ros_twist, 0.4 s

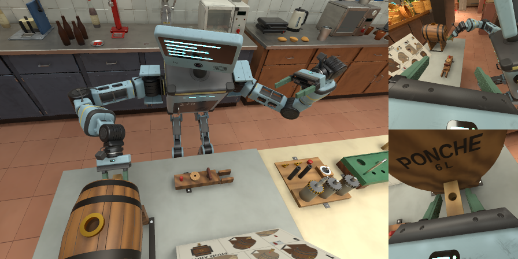R 618 -390 141, 76 1 -65, 1 -100 0, 56. L 419 304 401, 19 -93 -32, -96 -11 -25, 110. Base. Camera 959 -191 793, -67 15 -72, 17 98 5

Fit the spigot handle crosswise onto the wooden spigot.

right_twist: {linear: {x: -0.036, y: 0.010, z: 0.074}, angular: {x: 0.00, y: 0.00, z: 0.04}}
right_gripper: {position: 0.082}
left_twist: {linear: {x: 0.000, y: 0.000, z: 0.000}, angular: {x: 0.00, y: 0.00, z: 0.00}}
left_gripper: {position: 0.110}
cmd_vel: {linear: {x: 0.000, y: 0.000}, angular: {z: 0.000}}
